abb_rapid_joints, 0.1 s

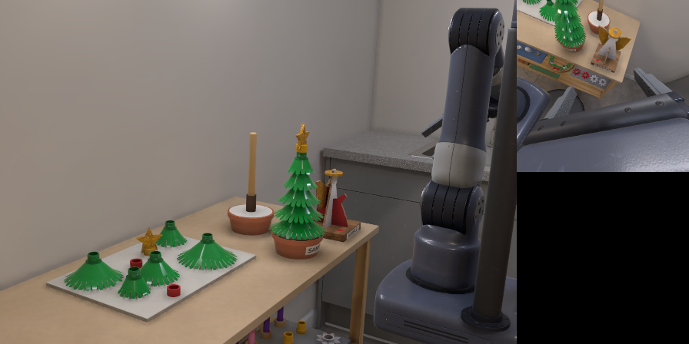R joints 95 9 101 46 88 34, 195 -296 293, 73 15 -67, 50 -78 37, 110. Torso joints 517. Base. Camera -224 1285 588, 50 -83 -24, -85 -52 3
MoveAbsJ [94.8,9.0,101.3,45.6,88.2,34.3], vmax, fine, tool0;
g_MoveTo 110.0;
Set_torso [516.5];
Set_base [0.0,0.0,0.0];

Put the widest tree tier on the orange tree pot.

Set_base [4.2,58.2,0.0];
